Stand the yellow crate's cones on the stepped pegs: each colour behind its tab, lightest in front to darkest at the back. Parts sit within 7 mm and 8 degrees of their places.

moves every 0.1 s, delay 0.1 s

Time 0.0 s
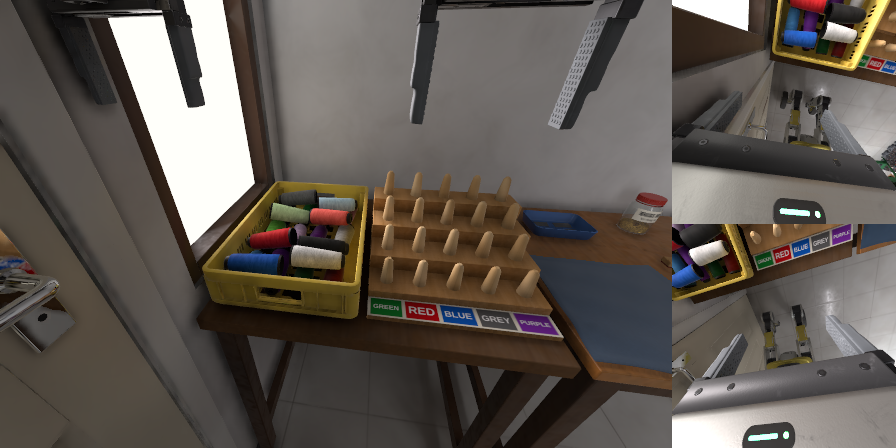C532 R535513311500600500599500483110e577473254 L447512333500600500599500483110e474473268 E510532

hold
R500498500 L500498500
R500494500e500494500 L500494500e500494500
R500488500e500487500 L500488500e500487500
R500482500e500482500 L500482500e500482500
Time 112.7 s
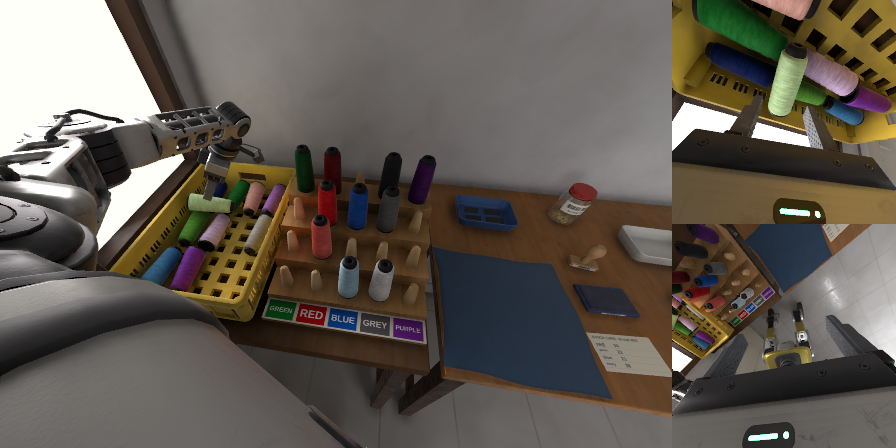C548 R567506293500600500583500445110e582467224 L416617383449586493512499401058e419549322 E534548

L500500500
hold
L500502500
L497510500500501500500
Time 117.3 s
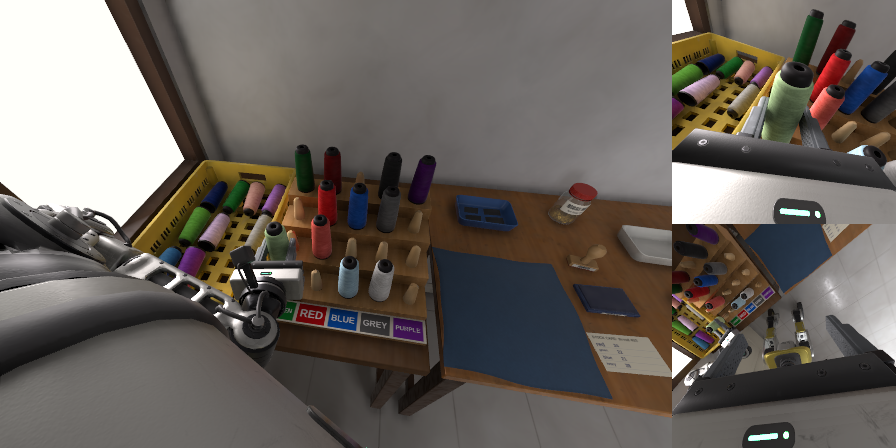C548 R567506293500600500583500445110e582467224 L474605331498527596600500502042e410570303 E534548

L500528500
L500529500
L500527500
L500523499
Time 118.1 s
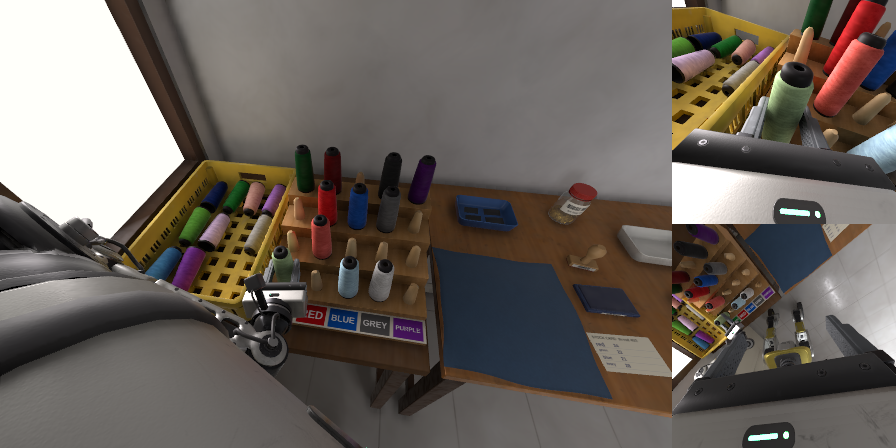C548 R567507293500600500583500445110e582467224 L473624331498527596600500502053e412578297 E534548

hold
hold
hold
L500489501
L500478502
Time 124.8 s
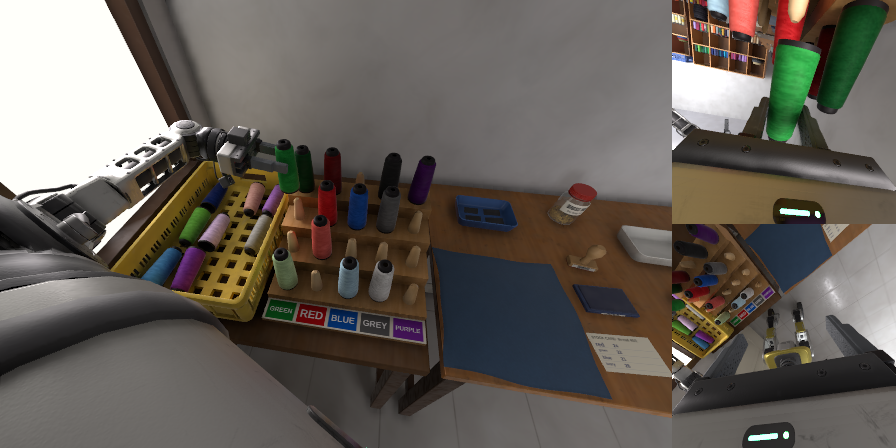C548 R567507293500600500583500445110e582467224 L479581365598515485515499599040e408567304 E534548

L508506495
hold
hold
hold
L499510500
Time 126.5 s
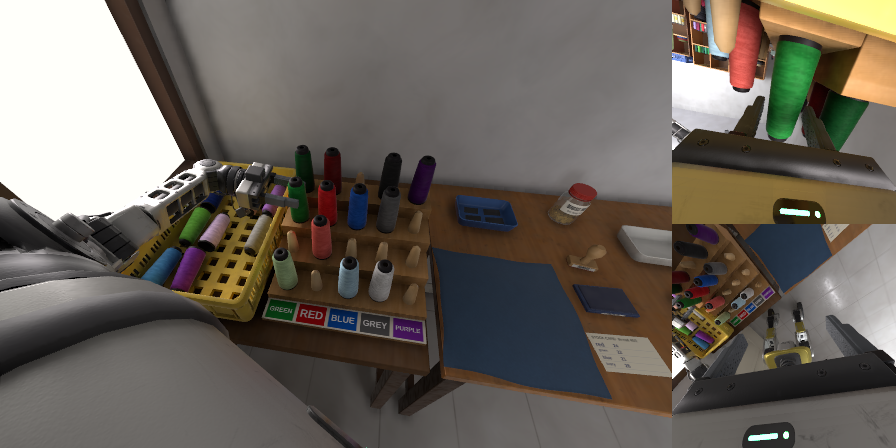C548 R567507293500600500583500445110e582467224 L482602363598513485515500599053e416576303 E534548

hold
L491502501503502503500
L481504502507504507500
L471507503514507512500
L464512503520511517500
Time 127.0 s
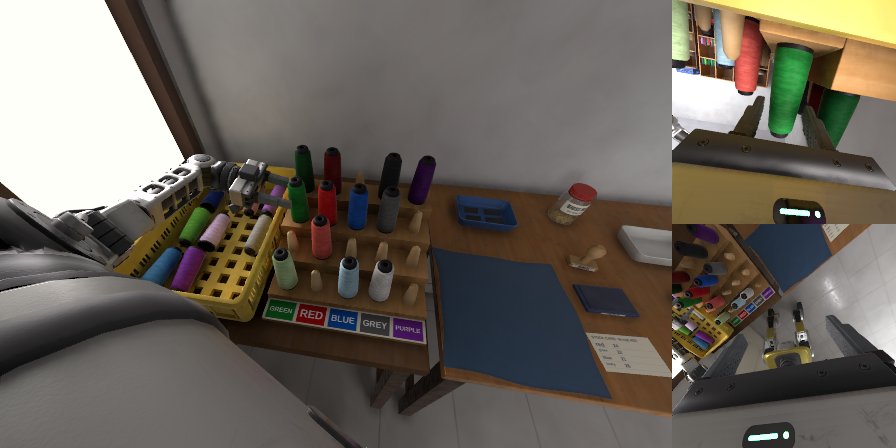C548 R567507293500600500583500445110e582467224 L476603364596522482520493598053e415574304 E534548

L459513503523516520500
L457514502524520521503
L454514502524523521500
L453514502522525520500
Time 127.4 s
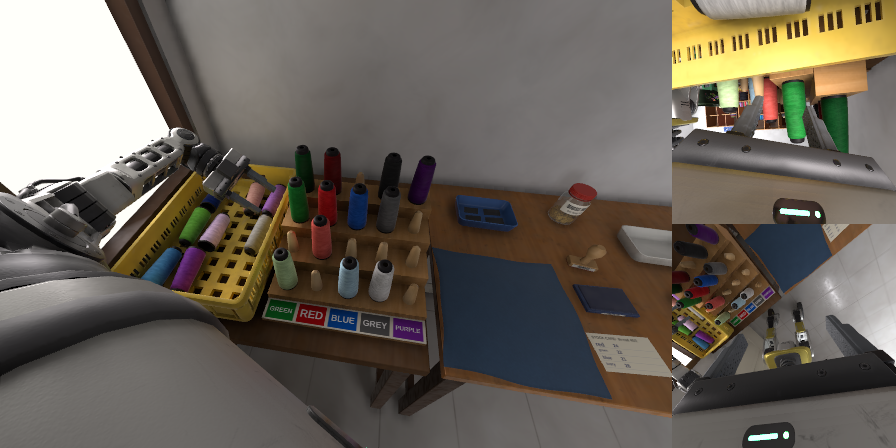C548 R567507293500600500583500445110e582467224 L458609365578557473549471582056e411565308 E534548

L453513503520527520500
L454512503518529520500
L456510502516531519500
L459509501513532519503
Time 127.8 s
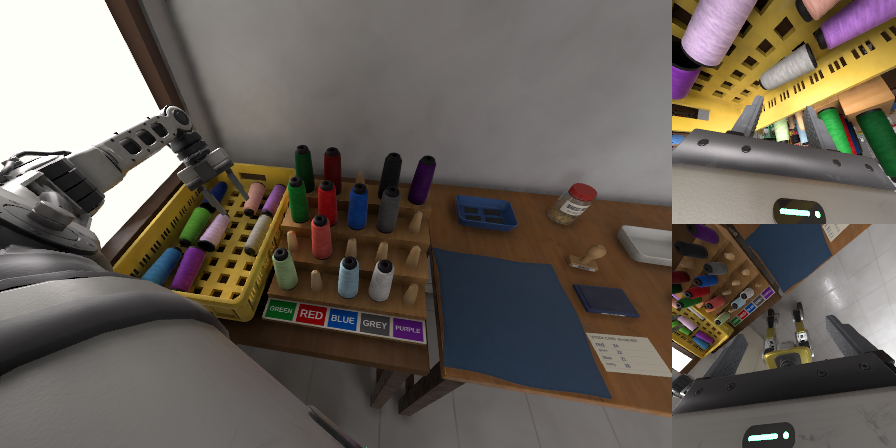C548 R567507293500600500583500445110e582467224 L437615366544584468585472544056e409557312 E534548

L463508501510531519500
L468507502507530517500
L475507502504524513500
L483506501502516509500
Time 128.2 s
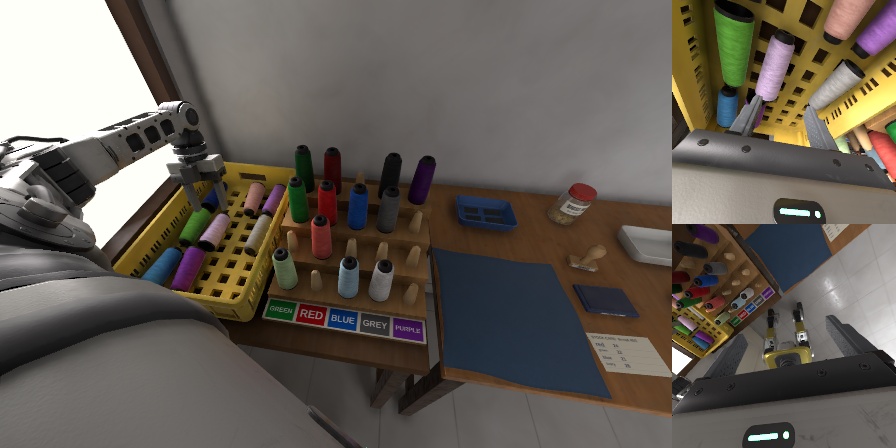C548 R567507293500600500583500445110e582467224 L422618366505595469600494497059e408553313 E534548

L491504500501508504500
hold
hold
L501500500500500500500
L501503500
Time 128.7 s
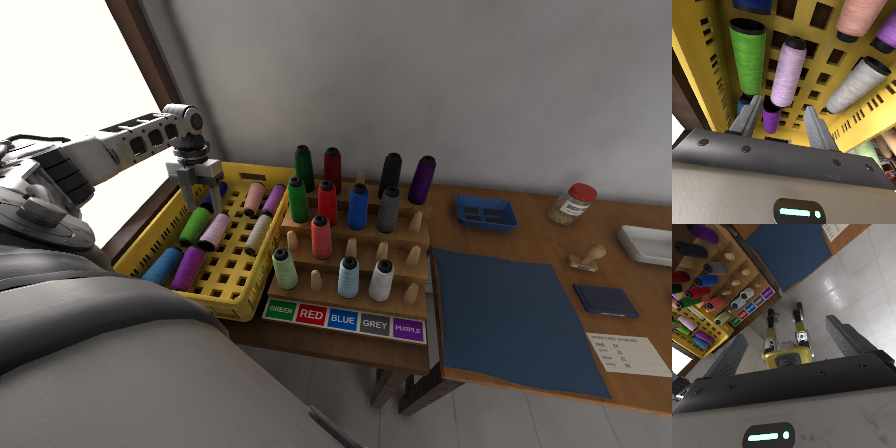C548 R567507293500600500583500445110e582467224 L418619366496595471599500487059e408553313 E534548

L501516500
L500530500501499500500
L500538500
L500538499
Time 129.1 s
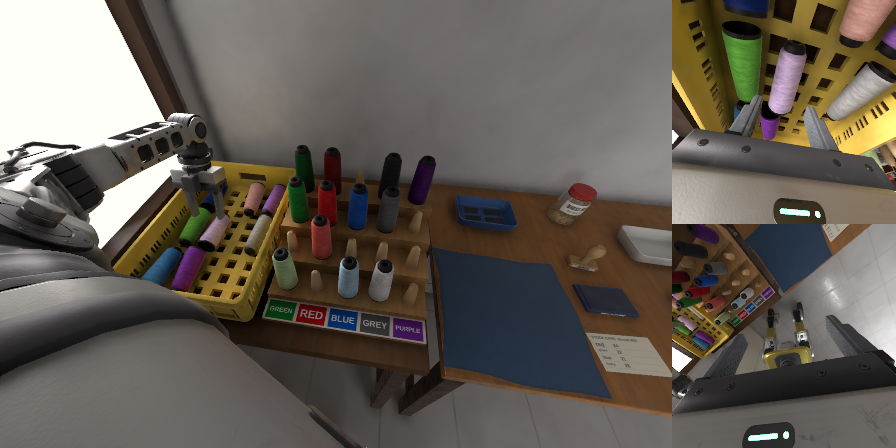C548 R567507293500600500583500445110e582467224 L418626366496596471599500487059e410556313 E534548

L500531499
L500522500
L500511500
hold
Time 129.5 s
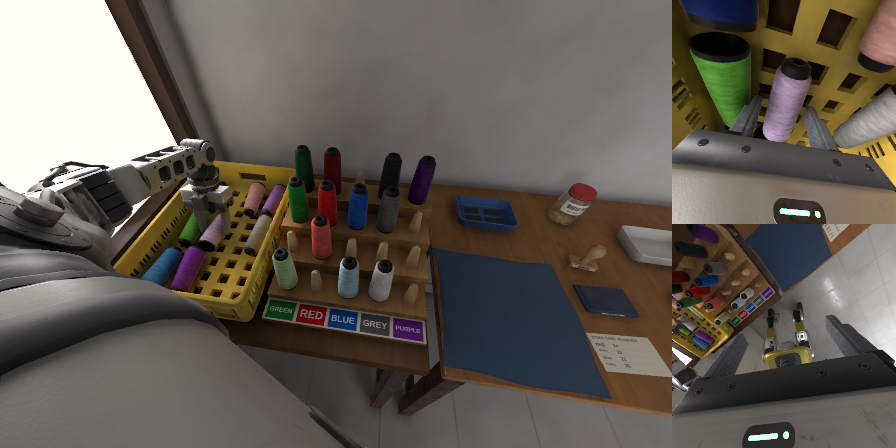C548 R567507293500600500583500445110e582467224 L418640366497596471599500487059e416563314 E534548

hold
L500500500500500500474
hold
hold
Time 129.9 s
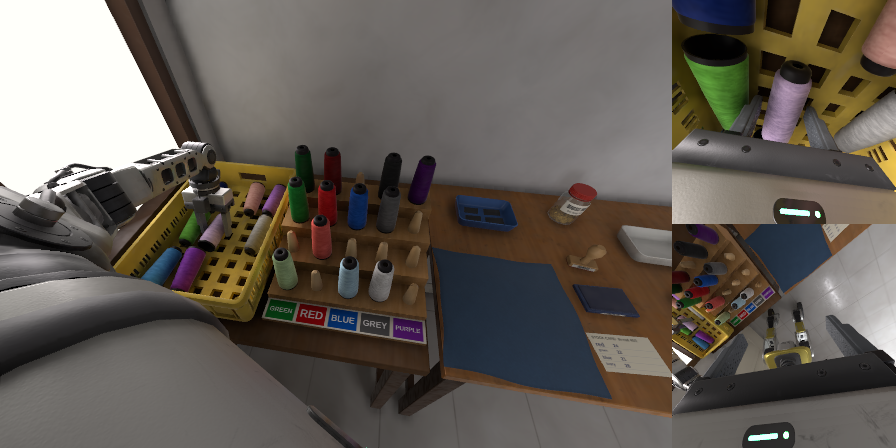C548 R567507293500600500583500445110e582467224 L418641366496596471599500487048e416563314 E534548

hold
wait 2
L500486500
L501471500
L505456499e480476497
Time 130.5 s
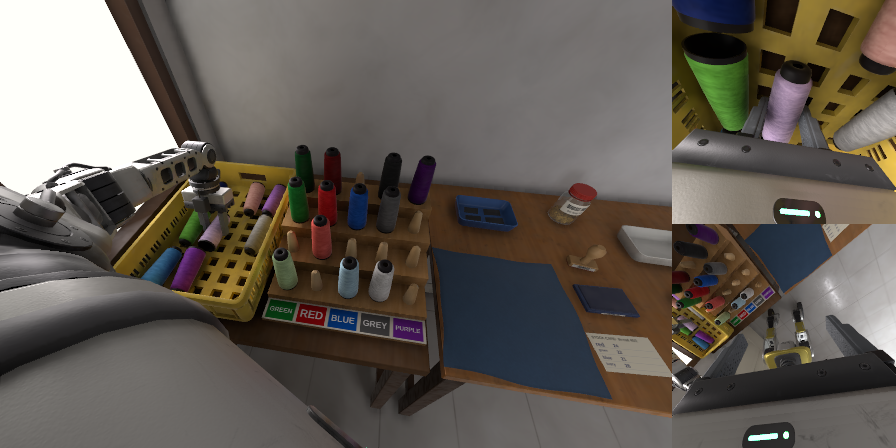C548 R567507293500600500583500445110e582467224 L419639366496596471599500487042e415562314 E534548

L512447497e480471497
L522443494500500500500
L532444492502500499500
L540449490506500498500
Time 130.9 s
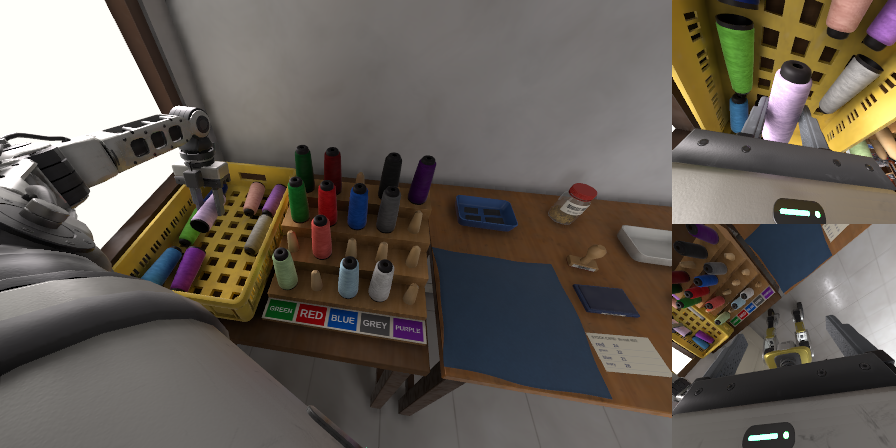C548 R567507293500600500583500445110e582467224 L424617365496596472599500487042e407551312 E534548

L546455488509499496500
L552463487513499494500
L557468488517500493500
L560473488520500493500
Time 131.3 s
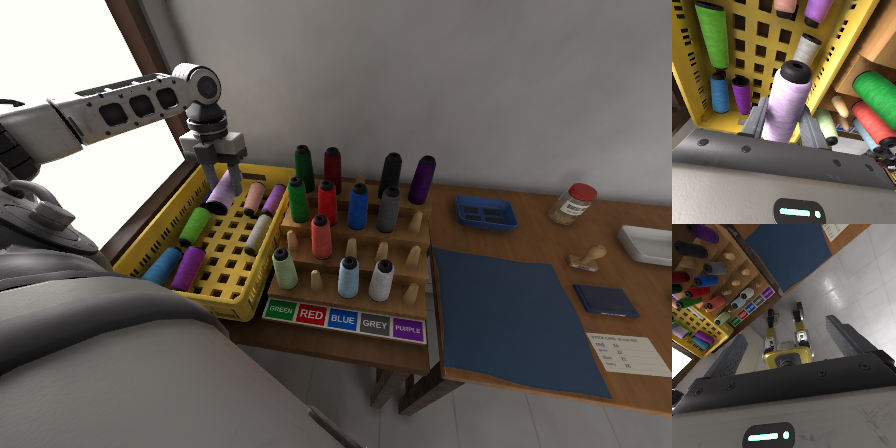C548 R567507293500600500583500445110e582467224 L443597360500599486599498487042e401539309 E534548

L562478489522501492500
L563482489522502492500
L564485489522502492500
L564489489522502493500
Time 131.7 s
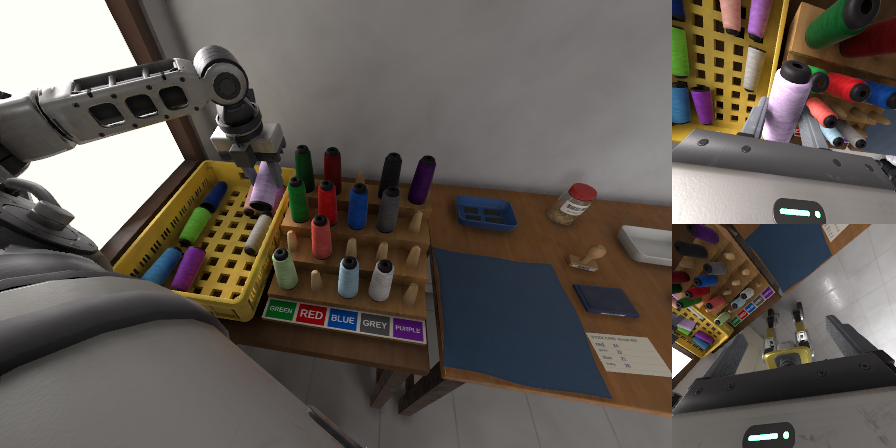C548 R567507293500600500583500445110e582467224 L470587355510598518598493484042e402541310 E534548

L564492488522502493500
L562495487521502494500
L560497485521502495500
L558500481523502495500
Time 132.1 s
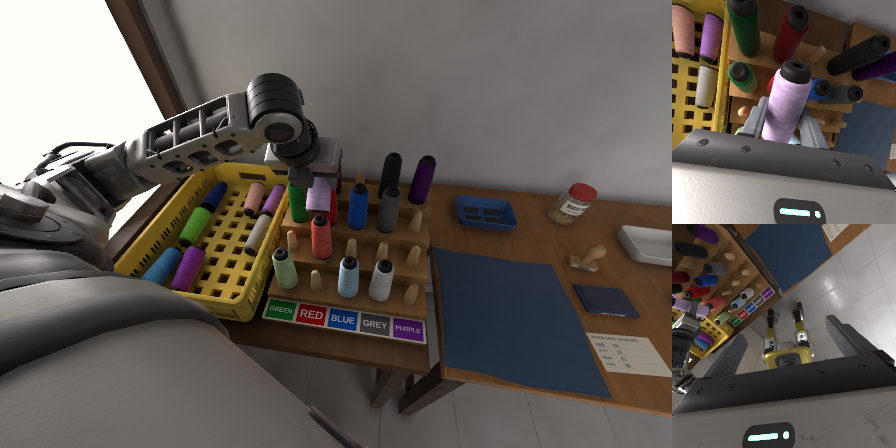C548 R567507293500600500583500445110e582467224 L501583348520583551597490478042e425565319 E534548

L557503477524502495500e554531503
L554506473525502495500e552529497
L549509469525502495500e550528490
L543515465525501496500e546526484
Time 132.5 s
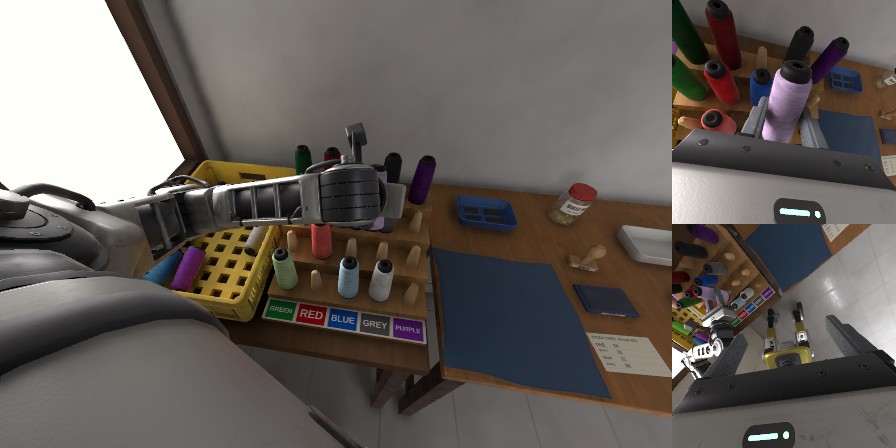C548 R567507293500600500583500445110e582467224 L523585339526562574596492472042e444575319 E534548

L539520463524501497500e540528475
L533526465519502498500e527533463
L525531470514502499500e514533457
L515531482508501500500e503524465
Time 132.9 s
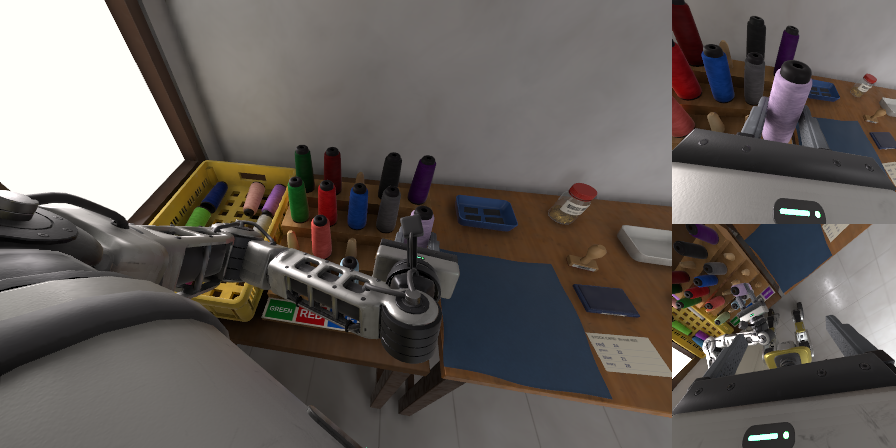C548 R567507293500600500583500445110e582467224 L540594324530533590595498469042e461588308 E534548

L506527492
L501516499
L500506500
hold
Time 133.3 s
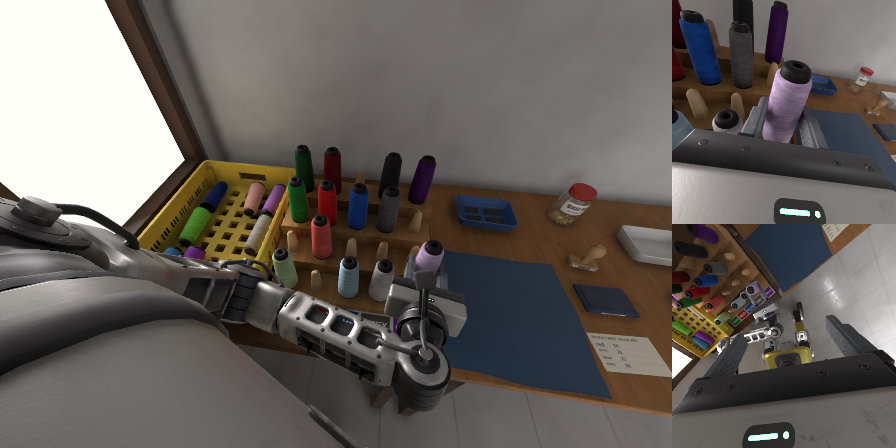C548 R567507293500600500583500445110e582467224 L545605319531526592595500468042e462595298 E534548

hold
L500510500
L500520500501500499500
L500526500
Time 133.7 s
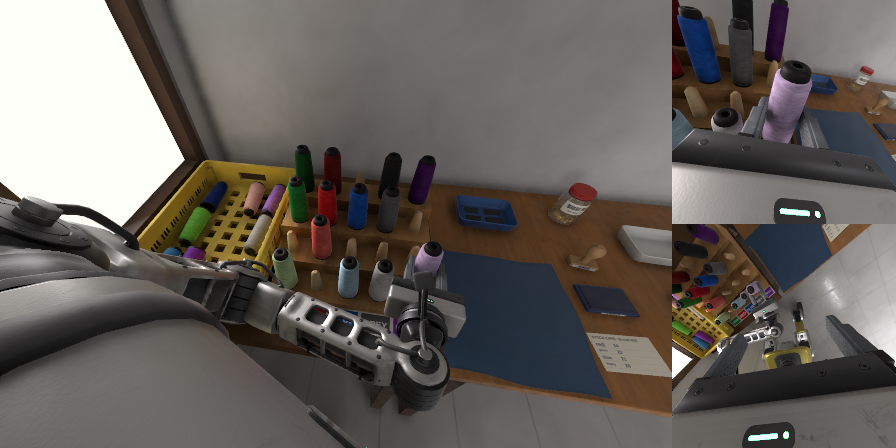C548 R567507293500600500583500445110e582467224 L545607319531526591595500468042e462595298 E534548

L500529500501500500500
L499527499
L499523499e500501497
L500517500
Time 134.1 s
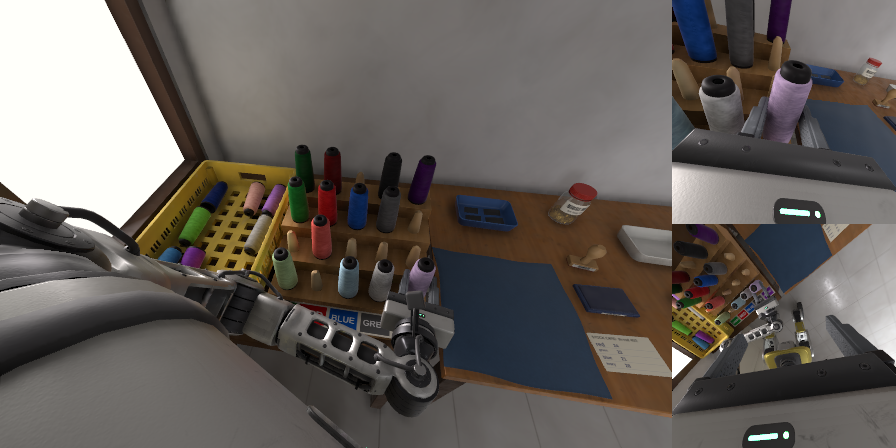C548 R567507293500600500583500445110e582467224 L545619319531525592595500468042e461597294 E534548

L500511501500500500513
L500506500
hold
hold
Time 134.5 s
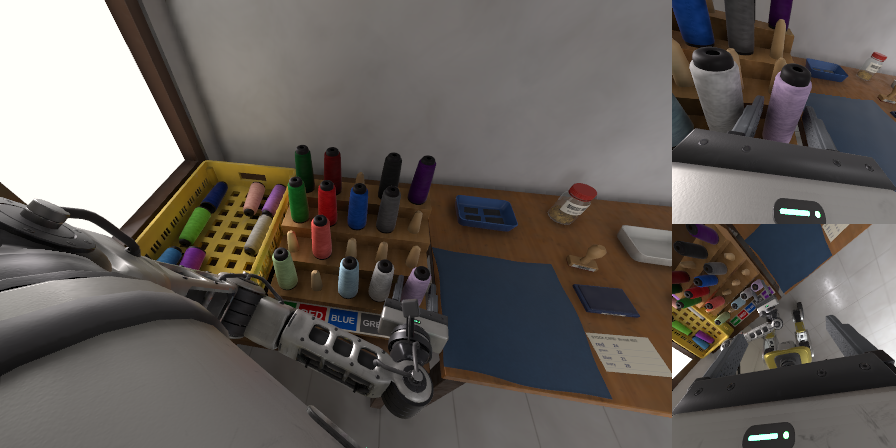C548 R567507293500600500583500445110e582467224 L544624319531524592595500468055e461597293 E534548

hold
hold
L500489500
L500478501
L499469503
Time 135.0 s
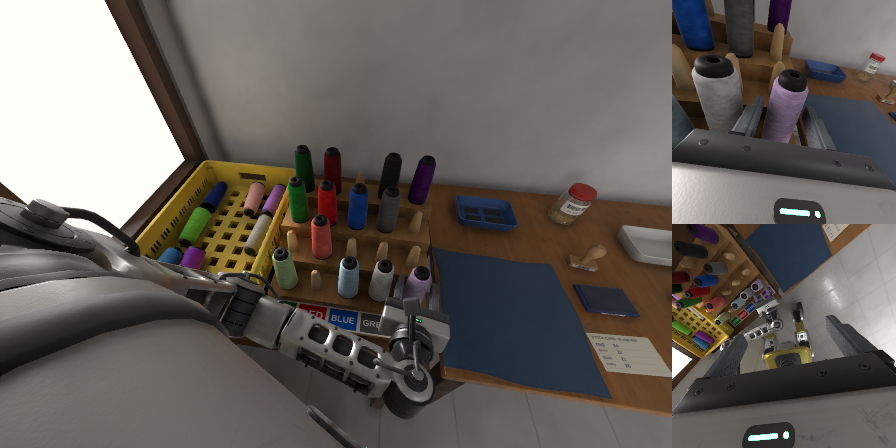C548 R567507293500600500583500445110e582467224 L545621319531525592595500468055e461597294 E534548

L498463506499500500500e499494513
L496460511497500501500e498492517
L492460518495499502500e495490518
L483462527491498503500e489487521
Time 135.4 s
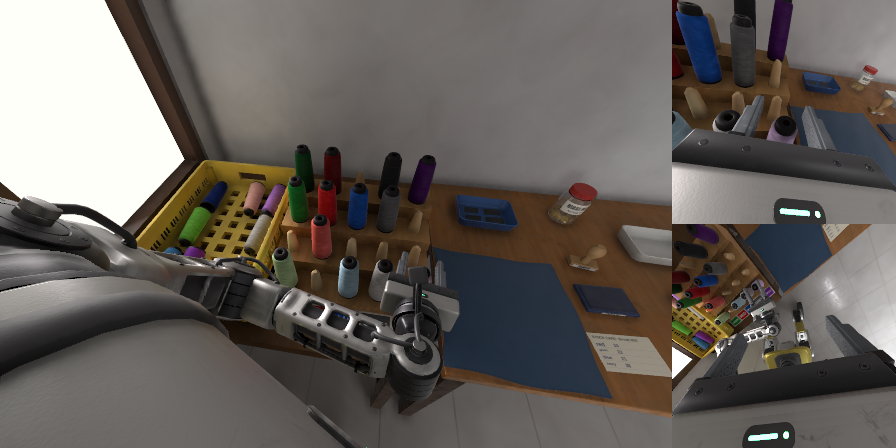C548 R567506293500600500583500445110e582467224 L543605322531528591595500468055e460594299 E534548

L474464536487497505500e483483524
L467469540485497506500e477481524
L462475540484497505500e473479522
L458479539484497505500e469478519
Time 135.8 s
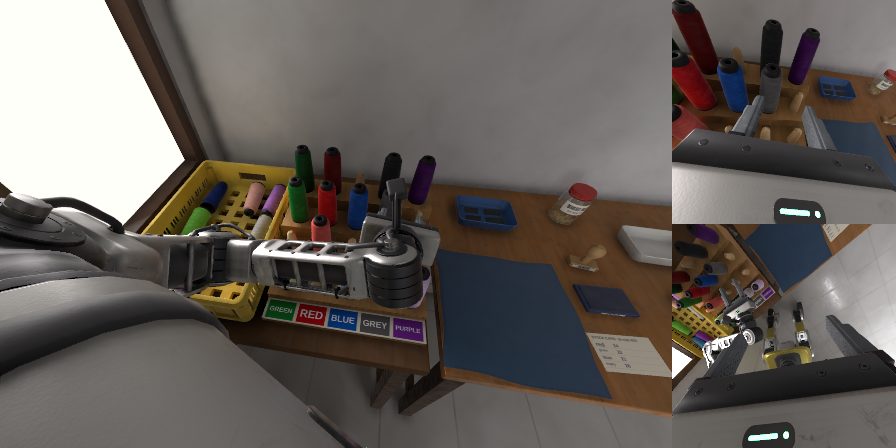C548 R567507293500600500583500445110e582467224 L531590338525548584596501472055e453587309 E534548

L455482538485497505497e467477516
L453484537486497504500e465475513
L452485536486496504500e464474509
L451486536487496504500
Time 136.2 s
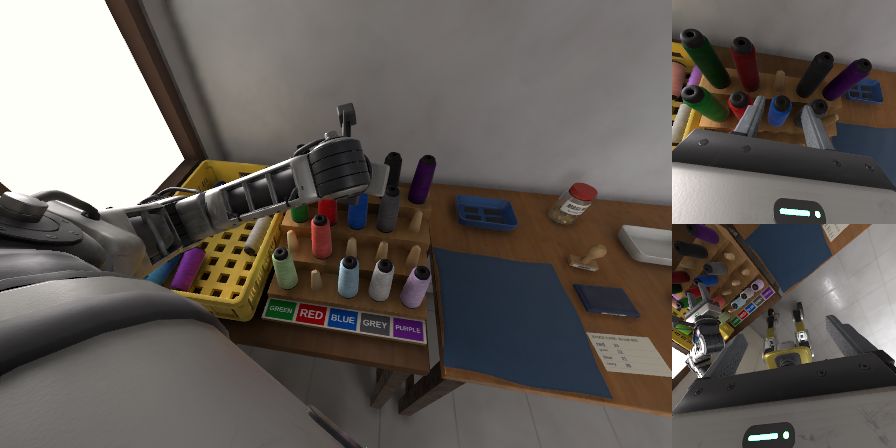C548 R567506293500600500583500445110e582467224 L510582355517567572597501476052e438577316 E534548

L450488535488497504500
L448489533488497504500
L447490532488497503500
L447491532488497503500
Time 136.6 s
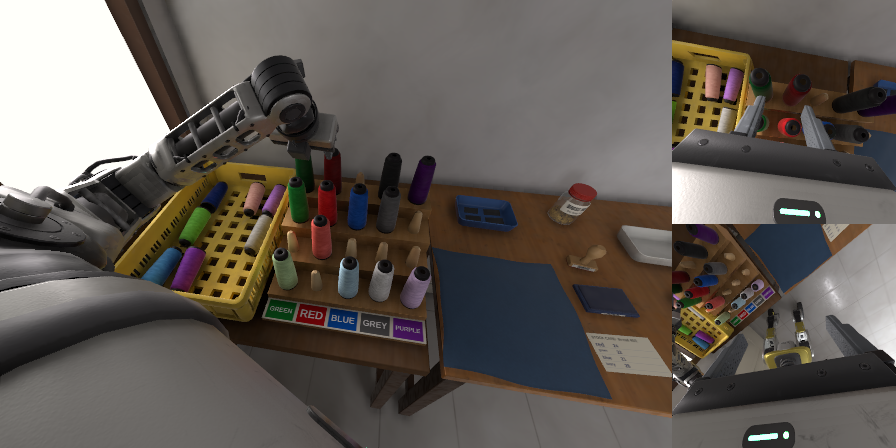C548 R567507293500600500583500445110e582467224 L488576370510580559598503480052e423566317 E534548

L446491531489497504500
L445492530489497504500
L444494529488497504500
L443495528488496505500
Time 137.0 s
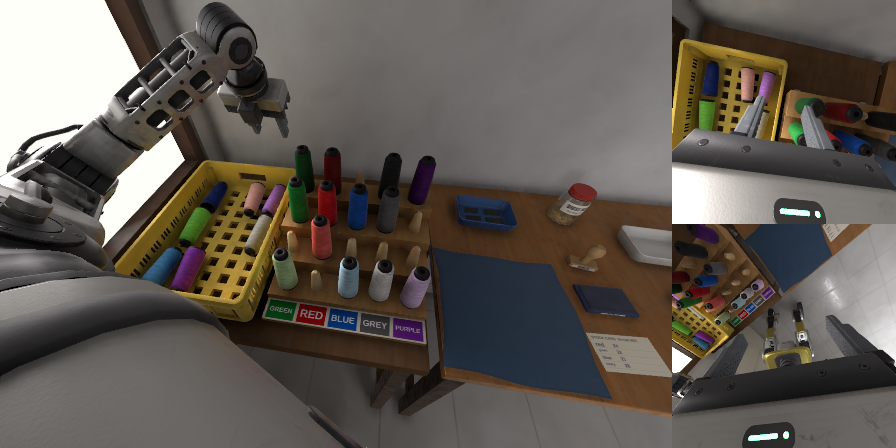C548 R567507293500600500583500445110e582467224 L463573383503590544598504483052e413555316 E534548

L442497527488496505500
L442500525489497505500
L442503524489497505500
L443508522490497505500
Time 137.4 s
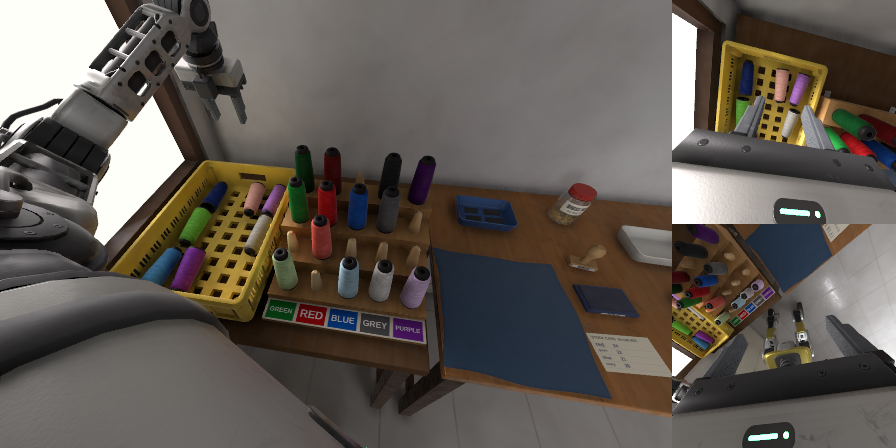C548 R567507293500600500583500445110e582467224 L438572395496596527599508487052e413549319 E534548

L447513520491497505500
L453520515492498504500
L460526511494499504500
L473528507
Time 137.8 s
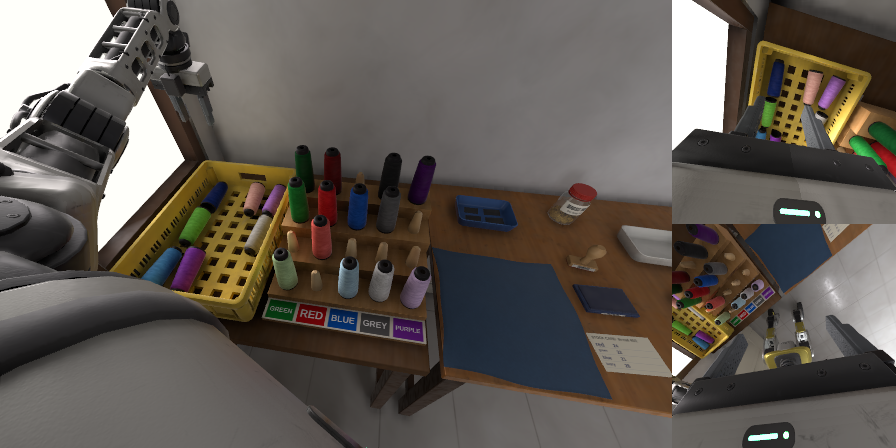C548 R567507293500600500583500445110e582467224 L415579402492599512599510489052e420544325 E534548

L486526503499500502500
L494516501
hold
hold
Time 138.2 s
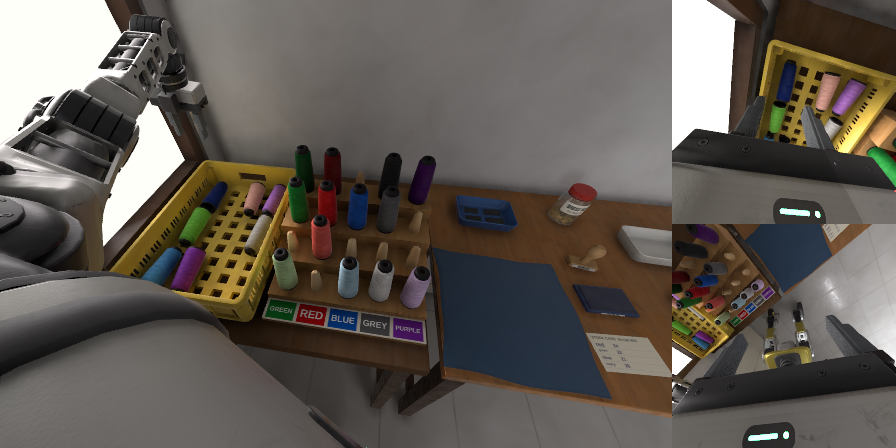C548 R567507293500600500583500445110e582467224 L409587403490599510599512489052e423544326 E534548

hold
hold
hold
R500502500 L500502500
R500507500e499507500 L500507500e500507500
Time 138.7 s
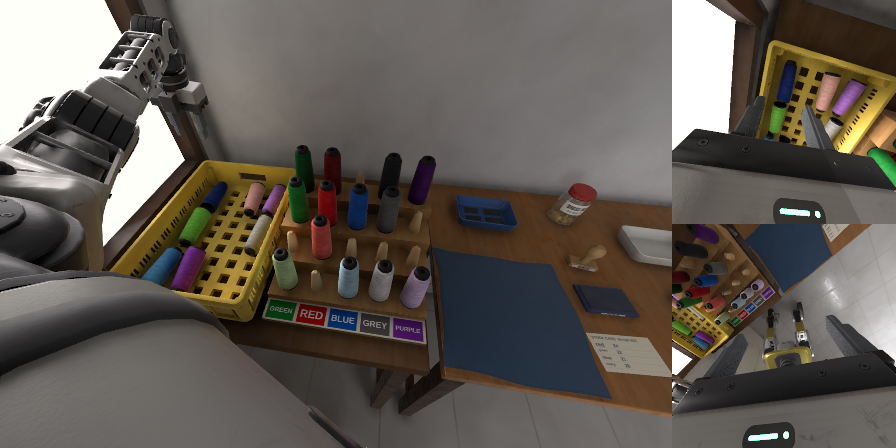C548 R567507293500600500583500445110e582467224 L410587403489599511599512489052e423544326 E534548

R500513500e499515500 L500514500e500514500
R500519500e500520500 L500520501e500519500
R500524500e502521500 L500524501e500522500
R500525500e502521500 L500524500e499522499
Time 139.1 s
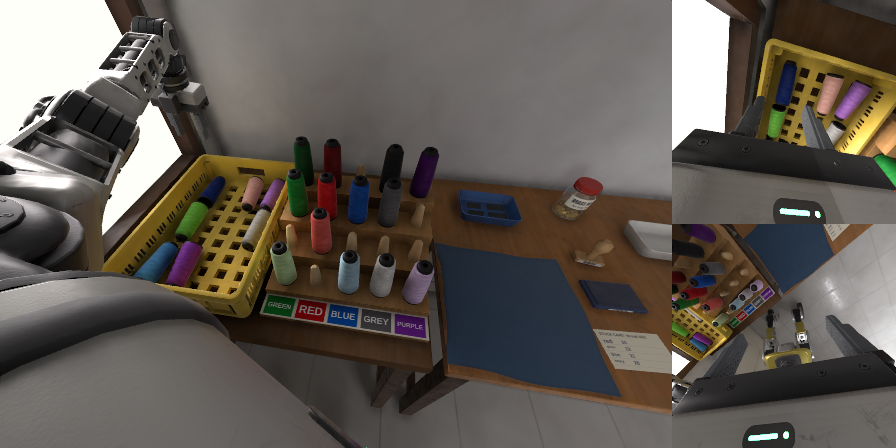C548 R567507293500600500583500445110e582466224 L410588403489599511599512489052e423543326 E534548

R500523500e501520500 L500523500e499521499
R500521500e500520500 L500521500e500521500
R500519500e500520500 L500520500e500521500
R500519500e500520500 L500519500e500520500
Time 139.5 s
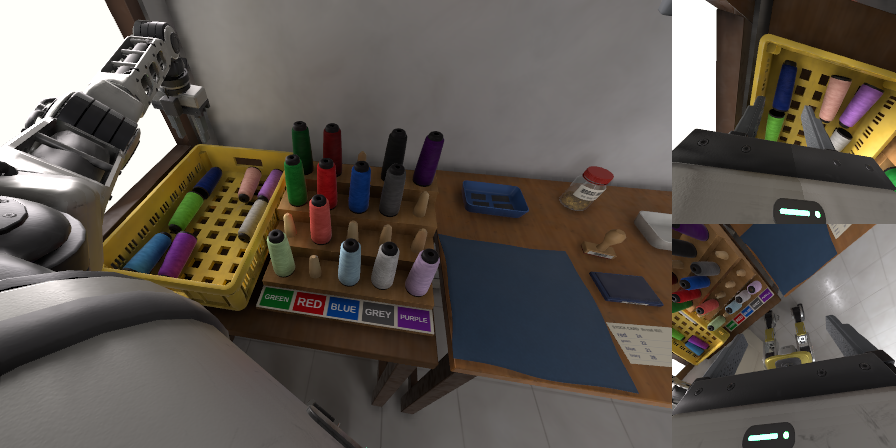C548 R567509293500600500583500445110e583466224 L410589403489599511599512489052e423543326 E534548

R500519500e499520500 L500518500e500519500
R500520500e500521500 L500520500e500520500
R500520500e500521500 L500521500e500521500
R500520500e500521500 L500520500e500521500
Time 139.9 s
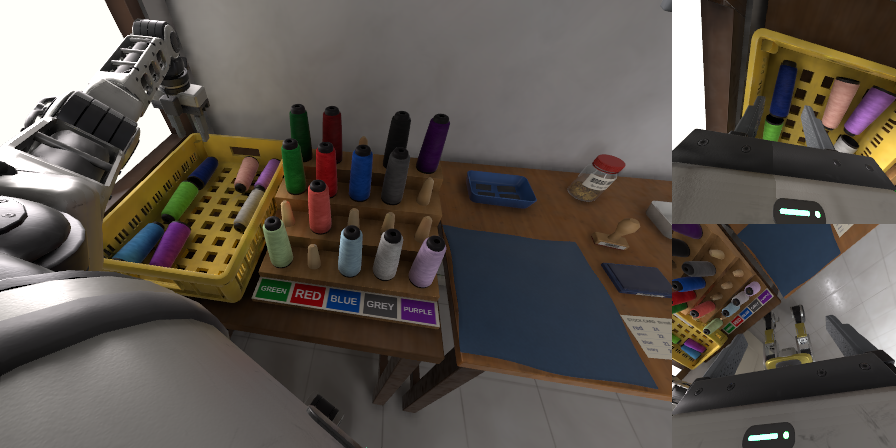C548 R567508293500600500583500445110e583466224 L410589403489599511599512489052e423543326 E534548

R500517500e498520500 L500517500e500520500
R500511500e497516501 L500511500e500515500
R500505500e498508501
hold
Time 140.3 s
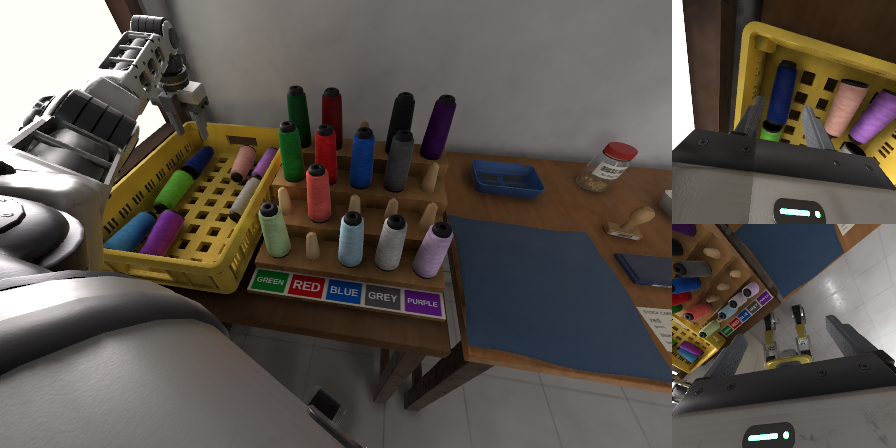C548 R567506293500600500583500445110e582466224 L410587403489599511599512489052e423543326 E534548

R500500500
hold
hold
L498516500500500500507
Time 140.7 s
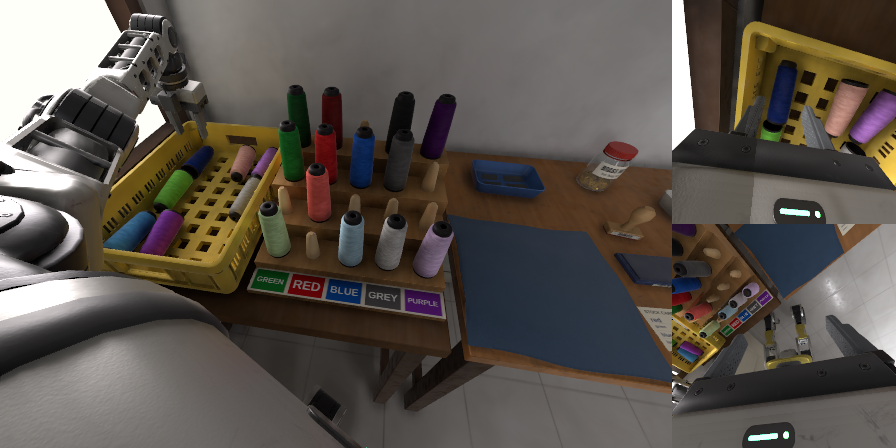C548 R567506293500600500583500445110e582467224 L410587403489599511599512489052e423544326 E534548

L496531500501499500500
L495538500
L496537500
L497531499
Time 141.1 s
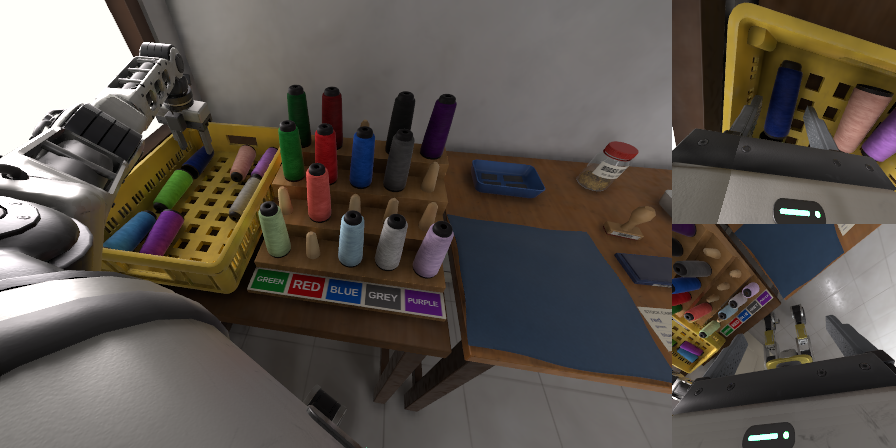C548 R567506293500600500583500445110e582467224 L408600403489599511599512490059e423548325 E534548

L497522500
L498511500
hold
hold
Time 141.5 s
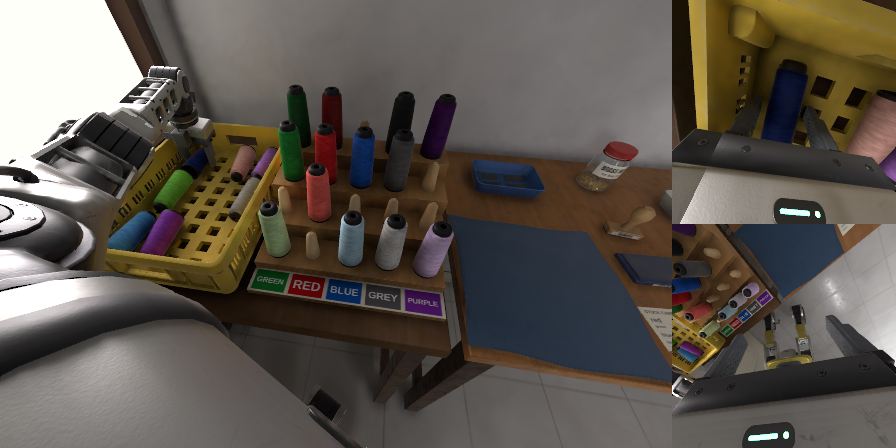C548 R567506293500600500583500445110e582467224 L407608403489599511599512490059e425550325 E534548

L500500500500500500475
L500500500
hold
hold
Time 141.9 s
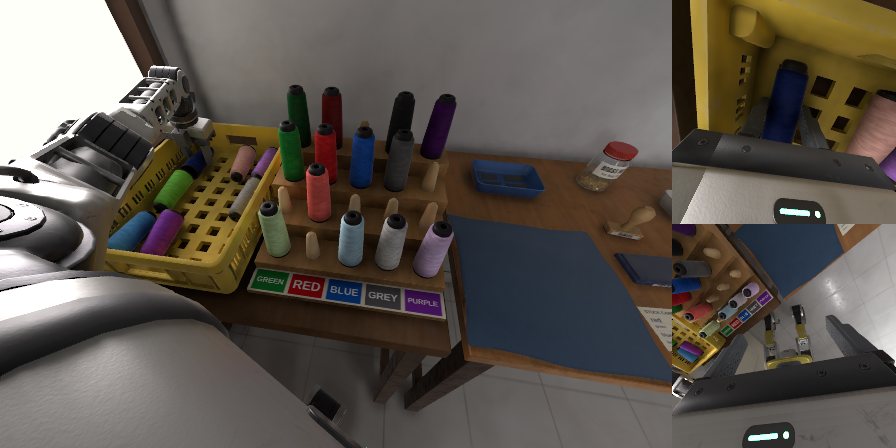C548 R567506293500600500583500445110e582467224 L407608403489599511599512490042e425550325 E534548

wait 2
R500499500 L500498500
R500494500e501493500 L500493500e501492501
R500486500e501486500 L500486500e501484501
R500480499e500480500 L500480500e500480500
R500476499e499479500 L500475500e499478500
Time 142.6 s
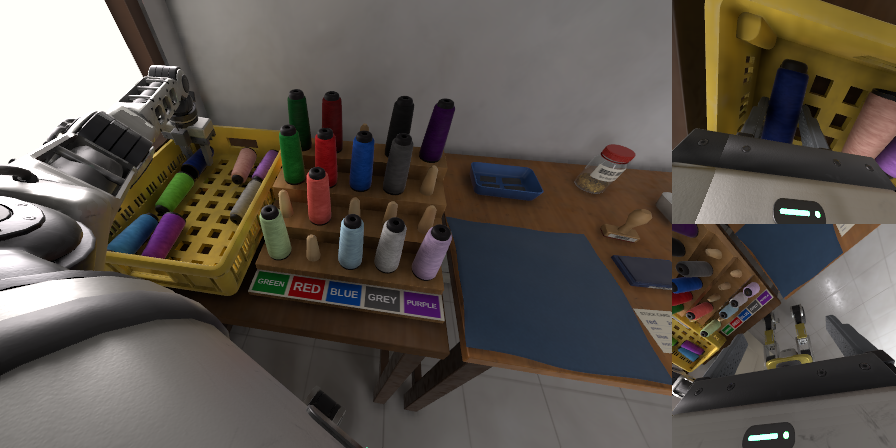C548 R567506293500600500583500445110e582467224 L407608403489599511599512490042e425550326 E534548

R500475500e499479501 L500474500e498478500
R500478500e499480501 L500477500e499479500
R500481500e500480500 L500480500e500480500
R500481500e500480500 L500481500e501480500
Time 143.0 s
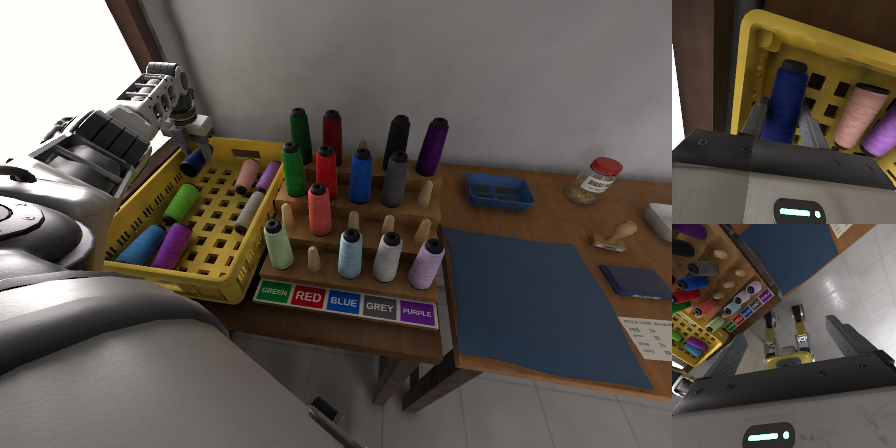C548 R567505293500600500583500445110e582467224 L407606403489599512599512490042e424550325 E534548

R500479500e500480500 L501480499e500480500
R500480500e500480500 L501480500e500480500
R500481500e500480500 L500480500e500480500
R500480500e500480500 L500480500e500480500
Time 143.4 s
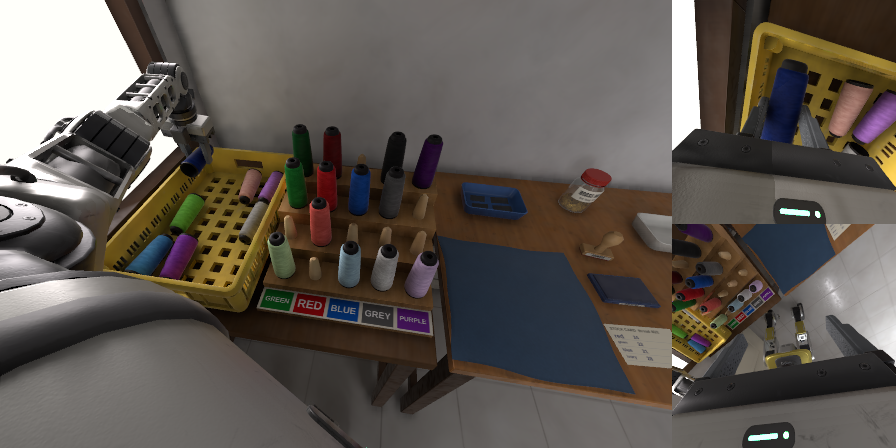C548 R567505293500600500583500445110e582467224 L407606403489599511599512490042e424550325 E534548

R500480500e500480500 L500480500e500480500
R500483500e501480500 L500483500e501481500
R501488500e502482499 L500488500e502483501
R501495500e502490499 L500495500
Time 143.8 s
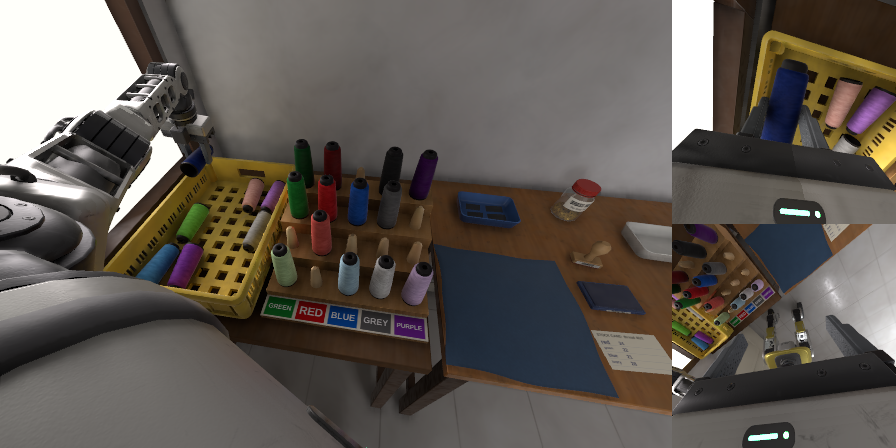C548 R567505293500600500583500445110e582467224 L407607403489599512599512490042e424550325 E534548

hold
hold
hold
hold
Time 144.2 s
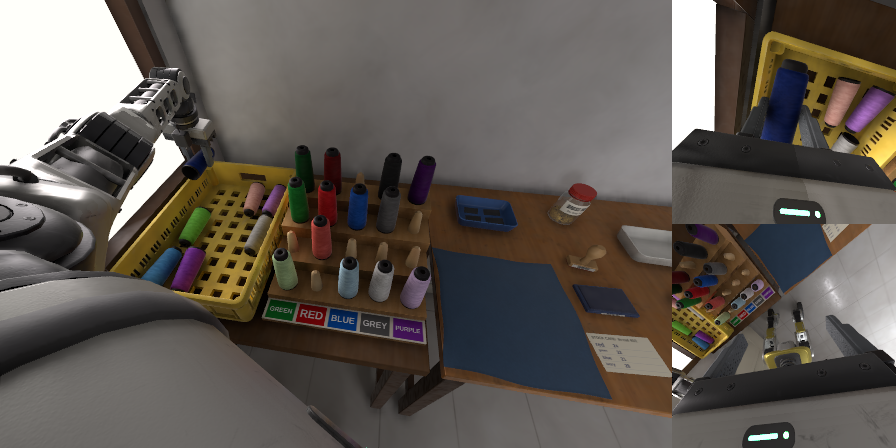C548 R567507293500600500583500445110e583467224 L407608403489599511599512490042e425550325 E534548

L504498499498508500500
L508498498495518500500
L510501498494527500500
L510504498493533499500
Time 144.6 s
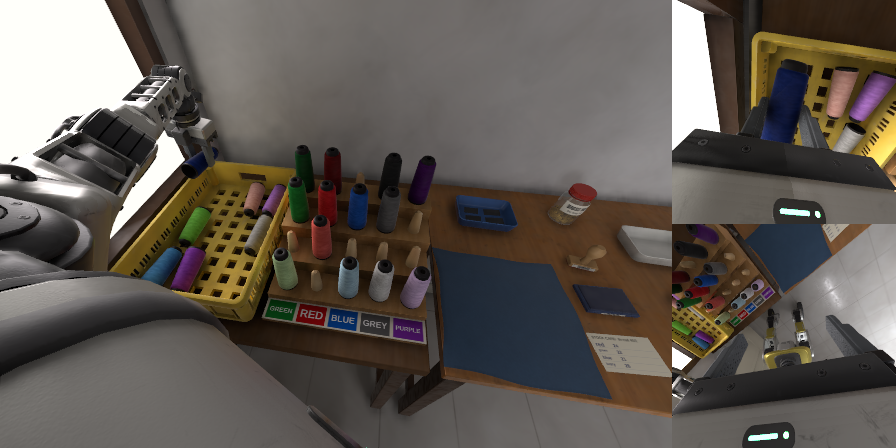C548 R567507293500600500583500445110e582467224 L409608402491599509595511471042e426550326 E534548

L511506498493536499500
L511505499495538499500
L509506497496538499500e516492508
L509507495495538499500e513494506
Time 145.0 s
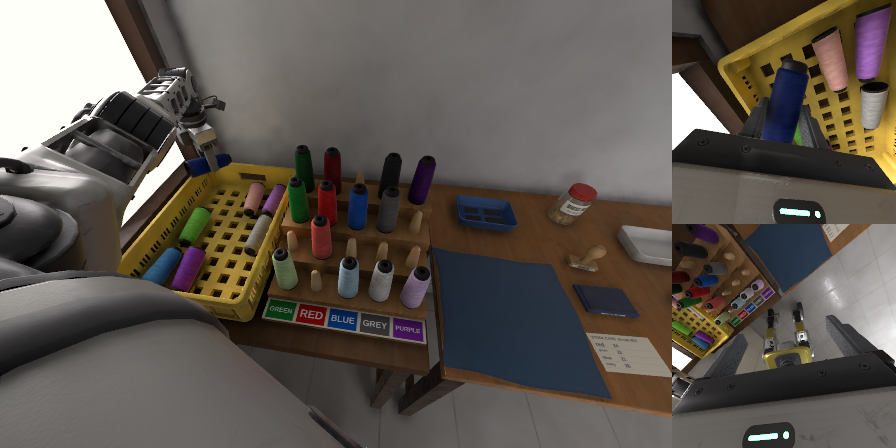C548 R567507293500600500583500445110e582467224 L414610402496600503566505425042e433546330 E534548

L511509493495539498500e504502500
L508508492496538497500e494510496
L507509490497538496500
L507510489497538496500
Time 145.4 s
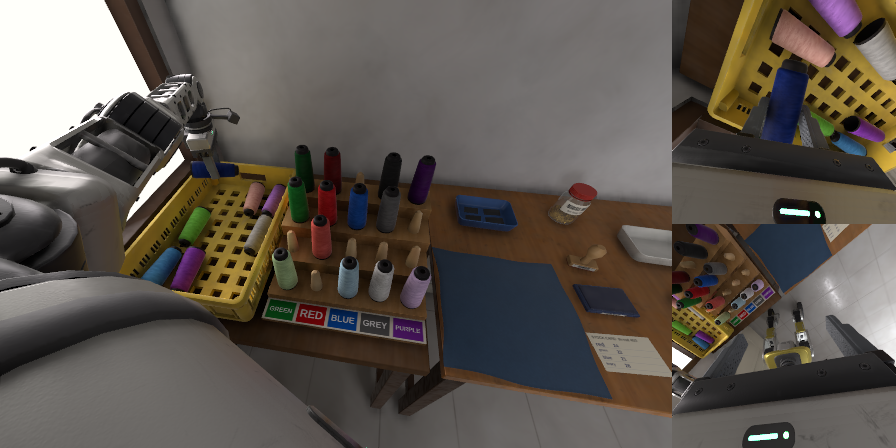C548 R567507293500600500583500445110e582467224 L418614398500600498513498401042e435546331 E534548

L506510487498538496500
L506509486498538496500
L504510483499538496500
L503511482500537496500
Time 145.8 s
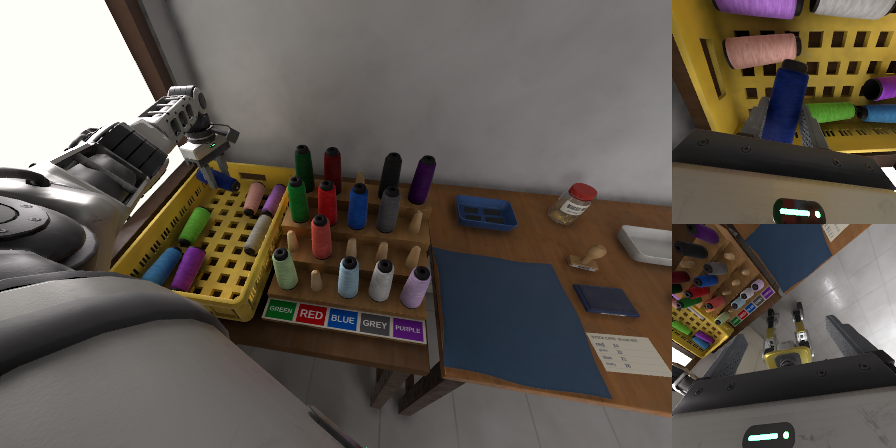C548 R567507293500600500583500445110e582467224 L421619393503600494456496410042e428554326 E534548

L501513479500535496500
L501515478500531497500
L500517482500521498500
L499517487500511499500
